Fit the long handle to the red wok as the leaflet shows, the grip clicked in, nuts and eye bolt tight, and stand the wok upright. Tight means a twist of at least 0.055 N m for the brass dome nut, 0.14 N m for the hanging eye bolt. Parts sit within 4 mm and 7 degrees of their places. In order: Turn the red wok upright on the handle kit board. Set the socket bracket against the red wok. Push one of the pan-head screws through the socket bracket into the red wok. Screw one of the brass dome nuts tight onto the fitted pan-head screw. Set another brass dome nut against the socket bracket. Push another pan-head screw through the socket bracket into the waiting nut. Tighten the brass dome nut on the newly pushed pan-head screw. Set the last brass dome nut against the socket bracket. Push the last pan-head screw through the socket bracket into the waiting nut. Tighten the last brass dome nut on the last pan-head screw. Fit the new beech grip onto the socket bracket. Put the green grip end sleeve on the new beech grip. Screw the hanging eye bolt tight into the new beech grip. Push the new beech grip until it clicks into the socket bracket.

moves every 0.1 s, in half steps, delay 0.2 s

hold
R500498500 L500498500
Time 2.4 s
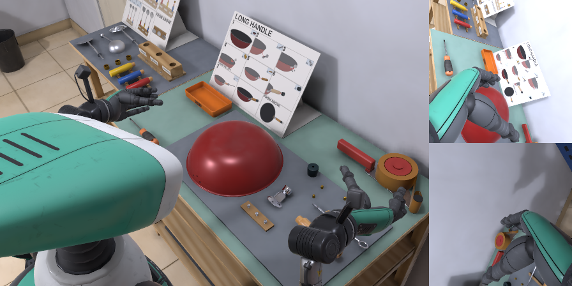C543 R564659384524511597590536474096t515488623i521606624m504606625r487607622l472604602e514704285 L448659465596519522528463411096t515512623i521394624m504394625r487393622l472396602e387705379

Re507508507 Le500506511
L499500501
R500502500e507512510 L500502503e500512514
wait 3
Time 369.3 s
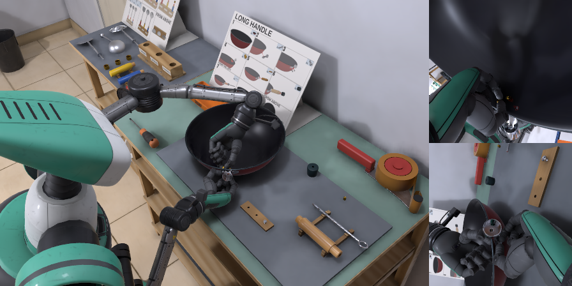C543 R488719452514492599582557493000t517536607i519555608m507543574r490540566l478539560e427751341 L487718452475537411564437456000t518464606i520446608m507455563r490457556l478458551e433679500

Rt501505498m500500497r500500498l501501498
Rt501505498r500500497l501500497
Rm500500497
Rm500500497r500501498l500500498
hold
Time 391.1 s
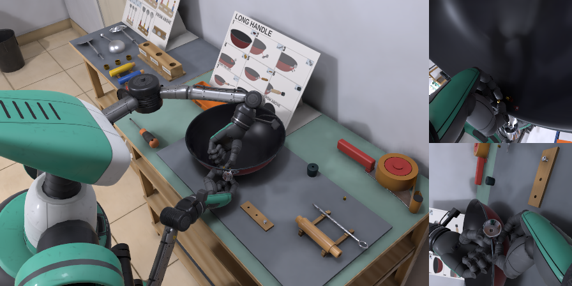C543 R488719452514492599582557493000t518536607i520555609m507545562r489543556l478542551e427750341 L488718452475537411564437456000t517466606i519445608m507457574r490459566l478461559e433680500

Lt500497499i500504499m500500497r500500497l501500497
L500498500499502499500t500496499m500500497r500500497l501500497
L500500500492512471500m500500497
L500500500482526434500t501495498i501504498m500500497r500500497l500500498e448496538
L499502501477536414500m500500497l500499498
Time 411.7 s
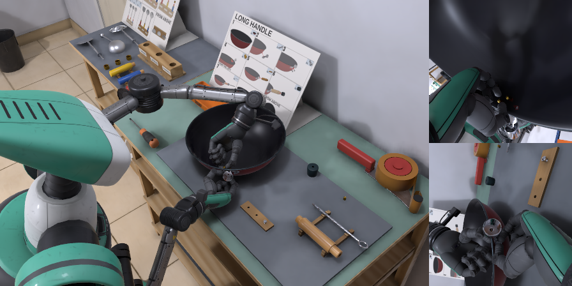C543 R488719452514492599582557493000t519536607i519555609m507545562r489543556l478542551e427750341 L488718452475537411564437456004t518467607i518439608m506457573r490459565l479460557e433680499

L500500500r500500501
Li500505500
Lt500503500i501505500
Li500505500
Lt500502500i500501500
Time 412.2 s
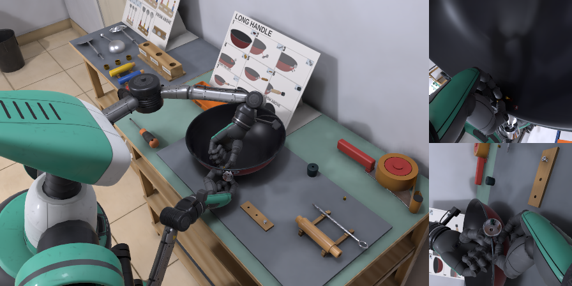C543 R488719452514492599582557493000t518536607i519555609m507545562r489543556l478542551e427750341 L488718452475537411563437456000t517464606i519444608m506457574r490460566l478461560e433680499

Lt500498499i500502498r500500499l501499499
Lt501495498i501504497m500500497r500500497l501500497
Li501504497l501499497
Lm500500497r500500497
Li501505498m500500497r500500497l501500498
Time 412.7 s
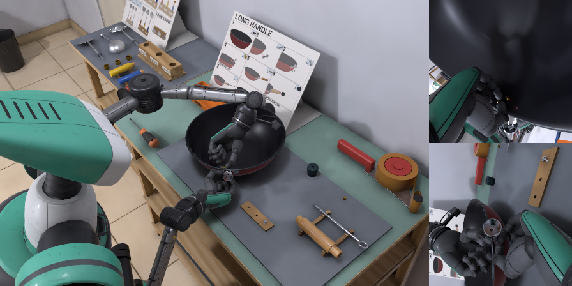C543 R488719452514492599582557493000t518537607i519555609m507545562r489543556l478542551e427750341 L488718452475537411564437456000t518465606i519445608m507457572r490460564l479461558e433680499

Lm500500497l500500498
L499500499495506483500m500500497r500500497l500500498
L500500500486520447500
L500502500478532422500m500500497r500499497l500499498
L499502501477536412500t500496499i501505497l500499498e425506546
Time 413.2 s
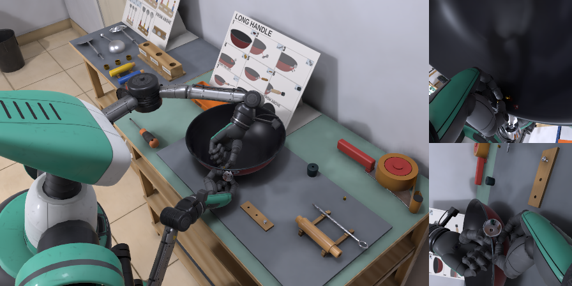C543 R488719452514492599582557493000t518536607i519555609m507545562r489543556l478542551e427750341 L488718452475537410555430456000t518465606i519446608m507457568r490460560l479460555e432680500

L499502501476538410500t500495498i501505496m500500497r500499498l500499498
L500500500476538410500t500493497i501506496m500499498r500499498
L499502501481530427500t500492497l500499499
L499500501491514462500t500491496i501507495m500499499r500499499l500499499
Lt500490495i501508495m500499499r500499499
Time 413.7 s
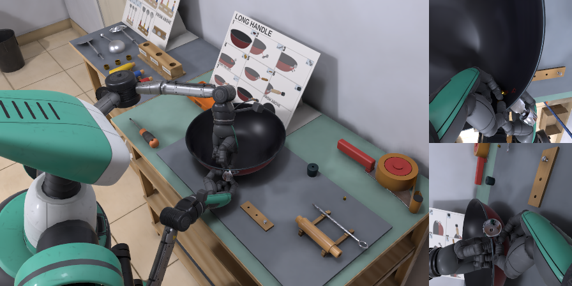C543 R488719452514492599582557493000t517536607i519555608m507545562r489543556l478542551e427750341 L488719452474537411472409470000t518465606i519446608m507456564r490459557l478459552e413683511

hold
Lt500491495r499499499
Lt500495498i501504498
L500500503t500499500i500501500r500501500
L500500503502494517500t500501500i500499500
L500500500513478551500t500502500i500498500r501500500
L499500496522468578500t500503500i500497500e573478472
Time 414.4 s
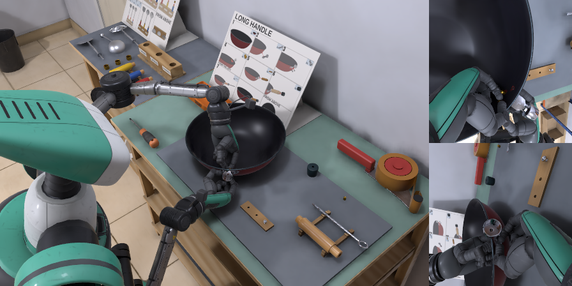C543 R488719452514492599582557493000t517536607i519555608m507545562r489543556l478542551e427750341 L488719453475538411463411473000t519465607i519447608m507455563r490458556l478458551e408684513

L499498496526464588500t500503500i500496500
L500496497526462591500
L500494497526462591500t499500500i499496500m500501504r499501502l500501503
L499496499520470574500t499498500m500502507r499502506
L499496499512486539500m500501508r499501505l501502506
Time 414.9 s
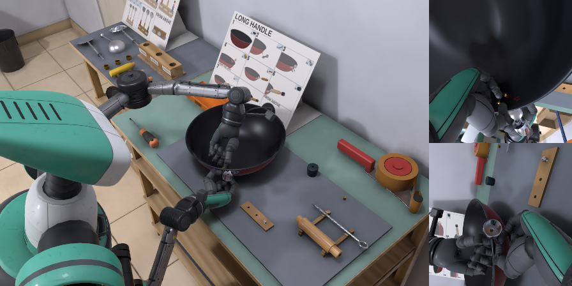C543 R488719452514492599582557493000t517536607i519555608m507545562r489543556l478542551e427751341 L488719452475537410532416456005t519469607i519442608m507455563r491458556l478458551e425680505

Lm500500506l500501503
Lm500500502r500500502l500500503
L500500500m500500502r500500502l500500502
Lt500495500i501505500m500500503r500501504l501501503
L499500499499500501500
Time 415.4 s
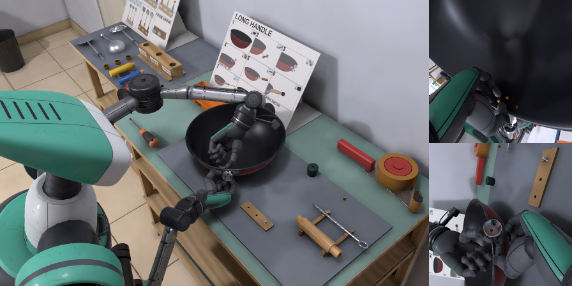C543 R488719452514492599582557493000t517536607i519555608m507545562r489543556l478542551e427751341 L488718452475538411563437455004t518467607i518439608m507457572r490459562l478460557e433680500

Li501505500
Lt499503499i500505499
Lt499501498i500503498
Lt501492495i502508495m500500498r500499498l500500498
Rt502510494 Lt502484491i503513490m500500497r500500497l501500497
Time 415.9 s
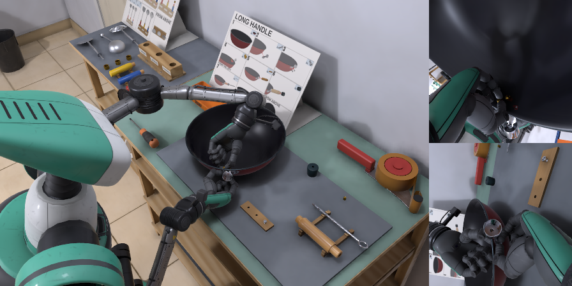C543 R488719452514492599582557493000t517536607i519555608m507545562r489543556l478542551e427751341 L488718452475537411564437456000t518464607i519445608m507457574r490460566l479461560e433680499

Lt502486493i503512492m500500497
L500498500496504487500t501490495i501510494m500500497r500500497l501499497
L497500500491516462500t501492496i502509495m500500497r500500497e470492523
L497500500485524443500m500500497l500500498
L497500500482526434500t501491495m500500497r500499497l500500498
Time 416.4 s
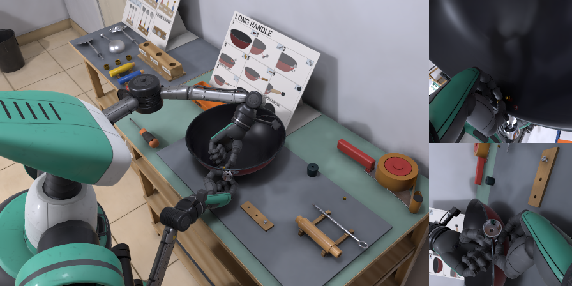C543 R488719452514492599582557493000t518536607i519555608m507545562r489543556l478542551e427751341 L488718452475537410561434456000t518464606i519445608m507457571r490460563l479461556e432680500

L500502500485522446500t501489494i501511493m500500497l500500498
L500500500492512471500t501487493i501512492m500500497r500499497l500499498
L500500500t502485492i502514490m500500497l500499498
Lt502483490i504516488r500499498
Li504515489m500499498l500499499
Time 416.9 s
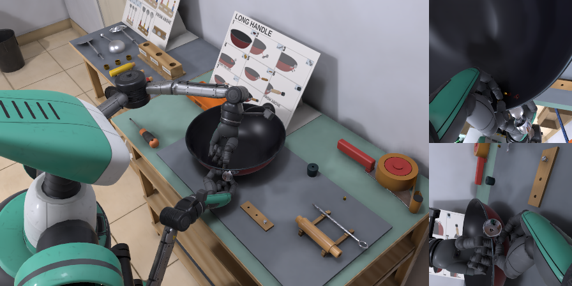C543 R488719452514492599582557493000t518536607i519555608m507545562r489543556l478542551e427750341 L488718452475537411517411458000t518464606i519446608m507456566r490459558l479460553e422681507

L499500499498504489500t501488494i502512492m500499498r500499498l500499498
L500502500490514463500t501490495i502510493
L499502501485524443500t501488494i502512492m500499499r500499499l500499499
L499502501484526436500t502486492i501513490
L500502500486522447500t502484491i501514490e450506520
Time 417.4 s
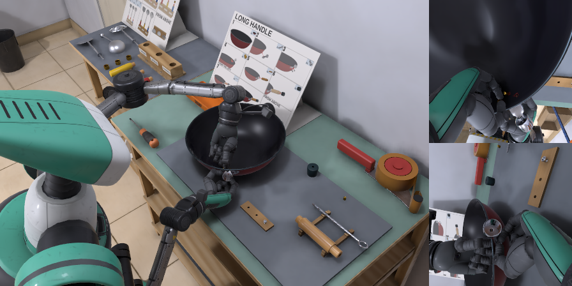C543 R488719452514492599582557493000t518536607i519555608m507545562r489543556l478542551e427750341 L488719452475537411504408461000t518464606i521446608m507455563r490458556l478458550e418682509

L497502500492512471500t502482490i502516488l501500501
L497500500t502481488i504517487
hold
hold
L499500501t501489494i502510493
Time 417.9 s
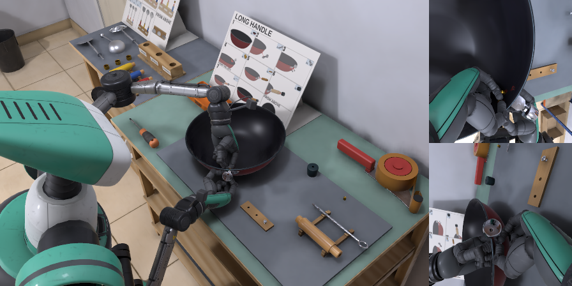C543 R488719452514492599582557493000t517536607i519555608m507545562r489543556l478542551e427751341 L488719452475538411465411472000t519465607i519446608m507455562r490457555l478458551e409683513

L499500501501496507500t500499500i500501500
L499500501509484536500t500501500i500499500
L499500499518472568500t500502500i500498500
L499498496523466586500t500503500i500497500
L499496496524464587500t500503500i499497500
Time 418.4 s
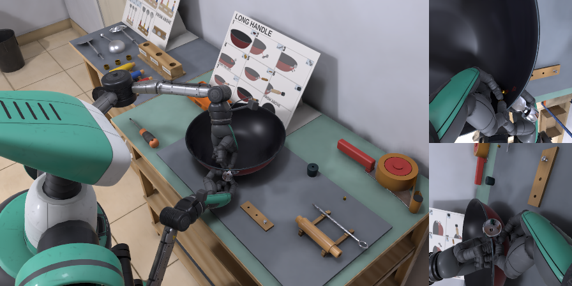C543 R488719452514492599582557493000t517536607i519555608m507545562r489543556l478542551e427751341 L488719453475537410476408469000t519465607i519446608m507455562r490457556l478458551e411683512

L499496499524464587500t500503500i499497500
L499496499523466583500t499500500i499496500m500501505r500501502l500500502e568490453
L500498497515480554500t499498500m500501506r500502506l501502505
Lm500500506r500501504l501503505
Lm499500506r500501507l501502505
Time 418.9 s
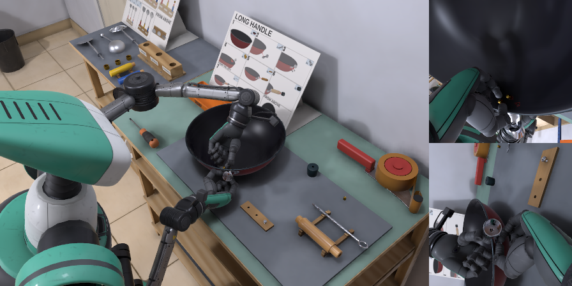C543 R488719452514492599582557493000t517536607i519555608m507545562r489543556l478542551e427750341 L487718452476537410557430456006t519469607i518441608m507455563r490458556l478458551e431680501

Lm499500505l500500503
Lt499497500i500503500m500501505r500501505l500500503
Lt500495500i501506500
L501500499
Lt500502499i500506499
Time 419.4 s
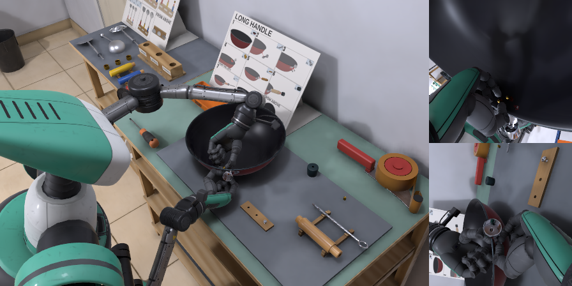C543 R488719452514492599582557493000t518536607i519555608m507545562r489543556l478542551e427750341 L488718452475537411564437456004t518467607i518440608m506456573r490460565l479460558e433679499

Lt500502499i500501499
Lt501491494i502510494m500500498r500499498l500500499
Lt502480488i504518487m500500497r500500497l500500497
Lt504475483i506523481m500500497
L500498500499500496500t503479486i504521483m500500497r500500497
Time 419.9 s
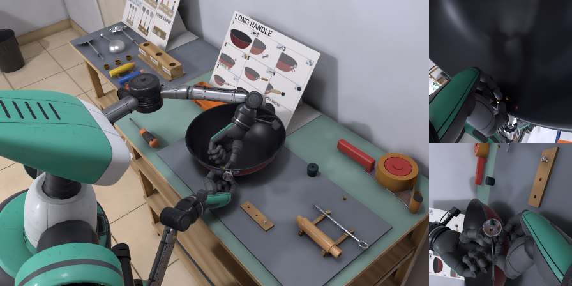C543 R488719452514492599582557493000t518536607i519555608m507545562r489543556l478542551e427750341 L488718452475537411563437456000t518465606i519445608m507457574r490460566l479461559e433680499

L500498500492510474500t503482488i504519486m500500497r500500497l501499498
L499500499486522450500t502486492i503515490m500500497l501499498
L500500500484526436500t502488493i503513491m500500497r500500497l501499498
L500500500483526439500t502487492i503515490m500500497l500500498
L497500500490516460500t502484490i504517488m500500497r500500497l500500498
